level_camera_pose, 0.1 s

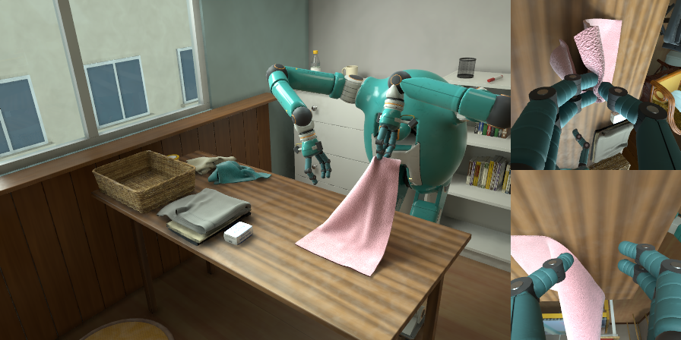R 201 653 1395, 25 94 -23, 67 1 74, 50, tips 0 -34 146, 12 33 147, -12 33 147. L 371 507 1221, -28 91 -32, -58 -42 -69, 0, tips 0 11 146, 12 -6 146, -12 -6 146. Base. Camera 1557, -2 40 92, 100 6 0
R550663599525594477567501574050t500500500i500500500m500500500 L593627555472591468442458431000t500500500i500500500m500500500 B500500500

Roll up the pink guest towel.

R550663599525594477567501574051 Lt500489495i500508497m500508497
